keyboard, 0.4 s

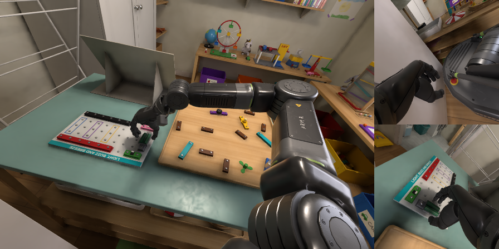R -97 438 409, 0 100 0, -98 0 19, 46, tips 15 17 124, 23 78 125, 4 78 126, -10 41 62, -21 40 55. L -138 809 -314, 8 99 15, 21 13 -97, 31, tips 15 -23 124, 21 -70 126, 4 -70 125, -12 -71 122, -28 -73 109. Base. Head -45 34. Camera 1248, 9 66 74, 99 -14 0

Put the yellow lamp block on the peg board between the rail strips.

R> d54 r25 w23 e17 x4 index 0 -1 0 middle 0 -2 0 ring 0 0 1 little 0 0 1 L> x1
